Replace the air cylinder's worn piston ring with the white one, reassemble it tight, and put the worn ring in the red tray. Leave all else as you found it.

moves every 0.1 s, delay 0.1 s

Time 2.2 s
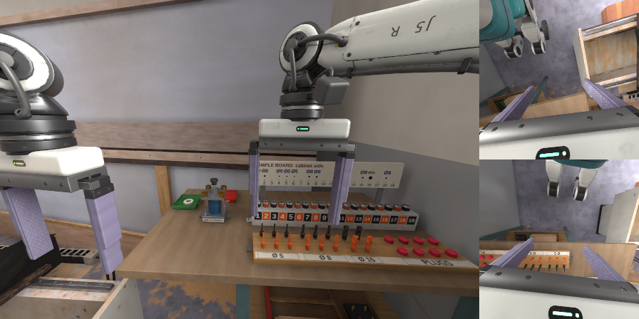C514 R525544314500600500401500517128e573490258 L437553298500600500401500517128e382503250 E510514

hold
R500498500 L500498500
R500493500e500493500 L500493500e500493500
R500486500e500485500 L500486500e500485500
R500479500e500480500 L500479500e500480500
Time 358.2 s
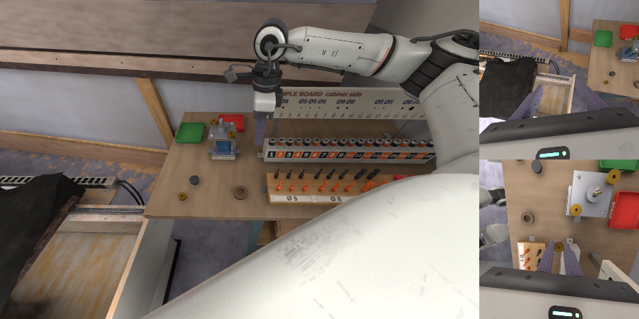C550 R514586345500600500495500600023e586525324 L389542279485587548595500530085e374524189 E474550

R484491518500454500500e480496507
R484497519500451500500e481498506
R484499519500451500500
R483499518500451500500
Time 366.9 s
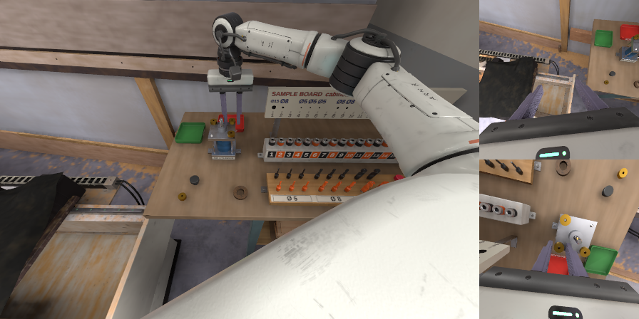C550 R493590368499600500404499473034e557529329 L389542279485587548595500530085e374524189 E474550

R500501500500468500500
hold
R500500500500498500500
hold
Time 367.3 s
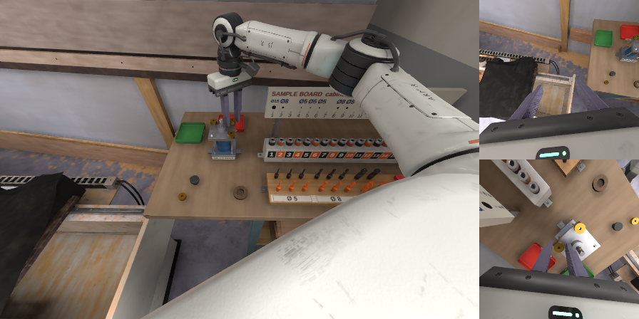C550 R493590368499600499421499439034e557529329 L389542279485587548595500530085e374524189 E474550

hold
R500500500500501500466
hold
hold
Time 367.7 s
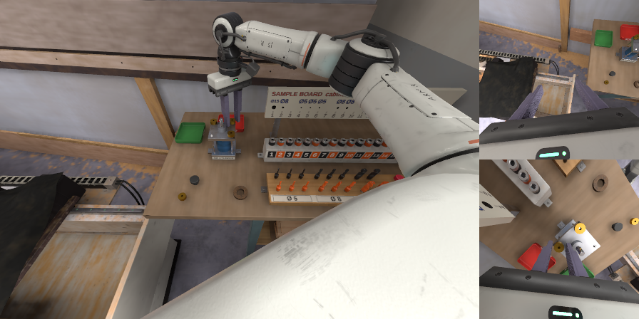C550 R493590368499600499421499439034e557529329 L389542279485587548595500530085e374524189 E474550

hold
hold
hold
R500500500500503500500
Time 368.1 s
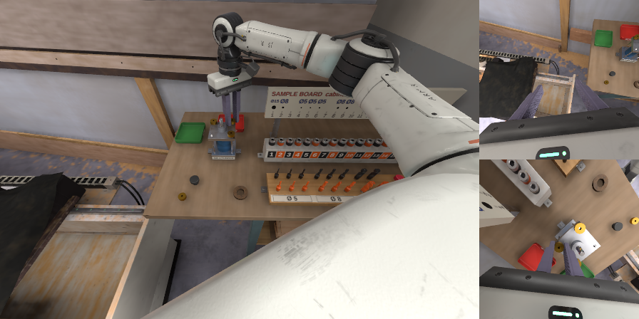C550 R493590369500600499421499439023e557529329 L389542279485587548595500530085e374524189 E474550

R500500500500523500500
R500500500500544500500e500495500
R500500500500553500500
R500500500500555499500
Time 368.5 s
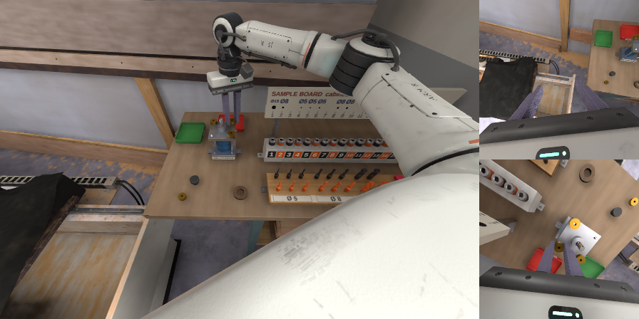C550 R493590369499600500402499479023e557528329 L389542279485587548595500530085e374524189 E474550

R500500500500555499500
R500500500500555500500
R500501500500555500500
R500501500500555500500
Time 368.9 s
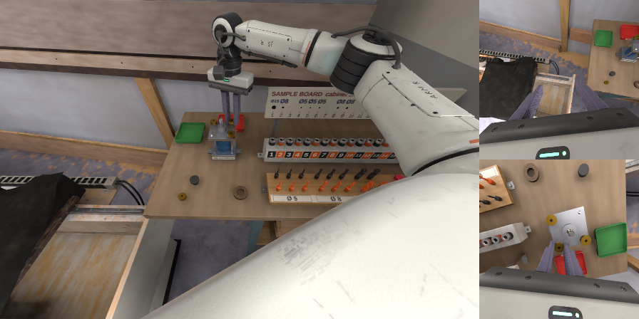C550 R493590369500600500418500558023e557528329 L389542279485587548595500530085e374524189 E474550

R500501500500556500500
R500501500500556500500
R500501500500555500500
R500501500500555500500
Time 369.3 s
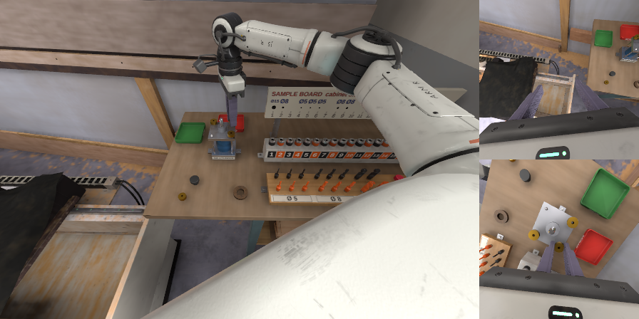C550 R493590369500600500489500599023e557528329 L389542279485587548595500530085e374524189 E474550

R500501500500555500500
R500501500500555500500
R500501500500555500500
R500501500500555500500e499496500
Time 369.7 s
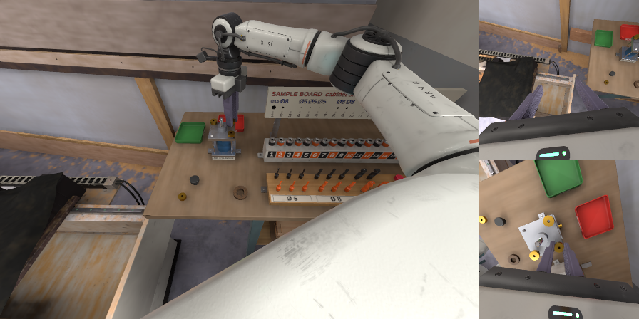C550 R493590369500600500566500575023e557527329 L389542279485587548595500530085e374524189 E474550

R500501499500555500500
R500501499500556500500
R500501499499556500500
R500502499500555500500
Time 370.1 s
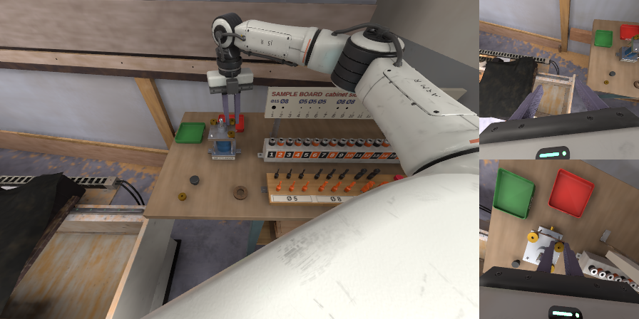C550 R493590369500600500600500501023e557526329 L389542279485587548595500530085e374524189 E474550

R500502499500555500500
R500502499500555500500
R500502499500555500500
R500502499500555501500
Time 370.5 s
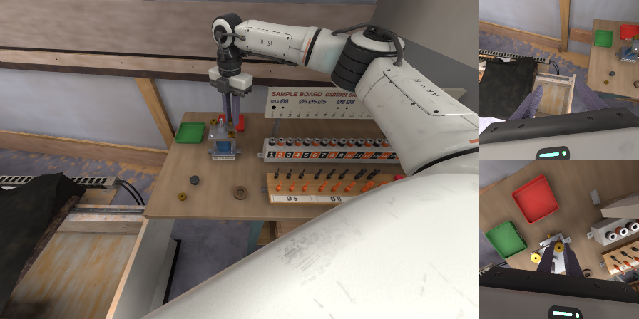C550 R493590369500600500568500427023e557526329 L389542279485587548595500530085e374524189 E474550

R500502500500555501500
R500502500500552500500
R500502500500532500500
R500502500499511500500
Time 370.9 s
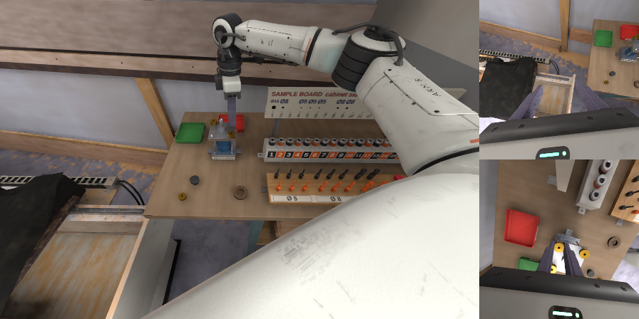C550 R493590369500600500498500400023e557526329 L389542279485587548595500530085e374524189 E474550

hold
hold
R500502500500500500511
hold
hold
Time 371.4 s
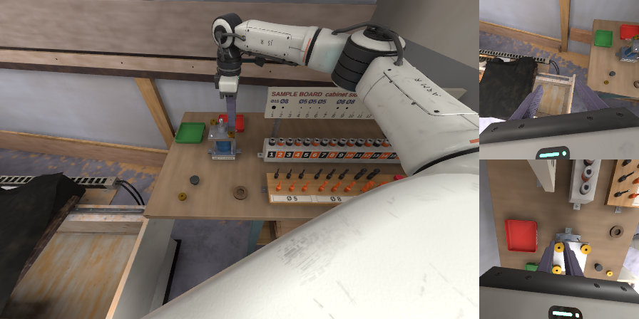C550 R493590369500600500494500400023e557526329 L389542279485587548595500530085e374524189 E474550

hold
hold
hold
R500499500500496500500
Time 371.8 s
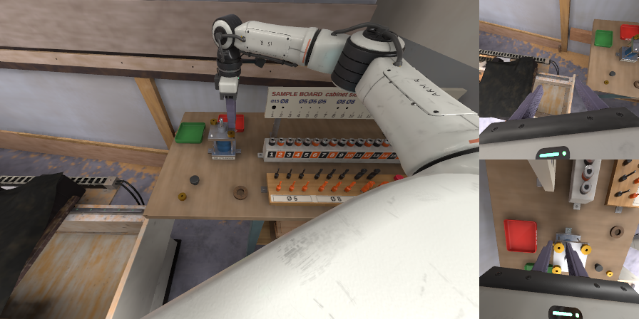C550 R493591369500600500494500400034e557526329 L389542279485587548595500530085e374524189 E474550

R500499500500476500500e499496500
R500500500500456500500
R500500500500447500500
R500500500500445500500
